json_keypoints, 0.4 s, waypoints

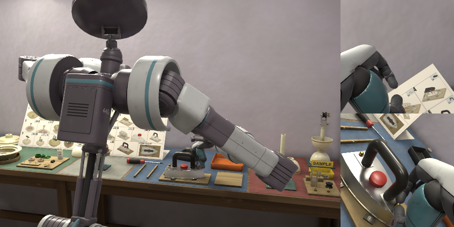R 643 -159 62, -1 -1 -100, 79 61 -1, 0, tips 24 46 133, 27 72 135, 9 54 92. L 849 246 343, 37 2 -93, -93 -4 -37, 5, tips 25 -40 134, 26 -77 136, 9 -54 92. Base. Camera -988 -625 677, 92 35 -20, 36 -93 0
{"right": {"points": [643.1, -158.2, 182.4, 634.6, -165.0, 62.4, 650.5, -152.8, 62.3], "thumb": [24.3, 46.0, 133.0], "index": [27.4, 71.8, 134.9], "middle": [8.9, 54.0, 92.3]}, "left": {"points": [804.7, 243.8, 454.9, 836.7, 245.3, 338.5, 860.3, 246.3, 347.8], "thumb": [24.6, -39.8, 133.5], "index": [26.5, -76.9, 135.8], "middle": [8.7, -54.3, 92.4]}, "base": [0.0, 0.0, 0.000]}

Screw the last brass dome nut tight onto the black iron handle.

{"right": {"points": [640.0, -157.4, 181.9, 629.2, -157.1, 62.0, 649.9, -159.2, 61.9], "thumb": [24.6, 48.6, 131.7], "index": [27.9, 69.2, 133.7], "middle": [8.9, 54.0, 89.3]}, "left": {"points": [805.2, 245.2, 455.6, 836.9, 245.5, 339.2, 860.4, 246.3, 348.3], "thumb": [24.6, -39.1, 133.8], "index": [26.5, -76.7, 135.7], "middle": [8.7, -54.4, 91.8]}, "base": [-0.2, 0.0, 0.000]}
